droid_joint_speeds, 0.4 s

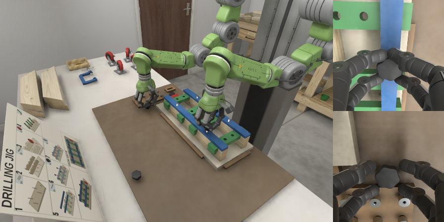R joints 7 -2 42 64 132 132 125, 517 -248 904, 0 0 -100, 100 0 0, 28, tips 18 -23 145, 18 21 145, -18 20 145, -18 -21 145. L joints -12 -33 83 62 59 -147 -109, 432 122 994, 0 0 -100, 100 0 0, 0, tips 21 5 143, 18 -9 144, -18 -13 146, -18 16 146. Torso joints 799. Base. Camera 845 506 1481, -40 -68 -61, -86 52 -1

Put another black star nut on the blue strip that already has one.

[0.00, 0.00, -0.01, 0.00, 0.01, -0.01, 0.01, 0.72, 0.000, -0.021, 0.008, 0.000, 0.033, 0.010, 0.000, 0.035, 0.010, 0.000, -0.034, 0.010, 0.00, 0.03, -0.07, 0.02, -0.04, 0.05, -0.04, 1.00, 0.000, 0.000, 0.000, 0.000, 0.000, 0.000, 0.000, 0.000, -0.002, 0.000, 0.000, 0.000, 0.000, 0.000, 0.000, 0.000]
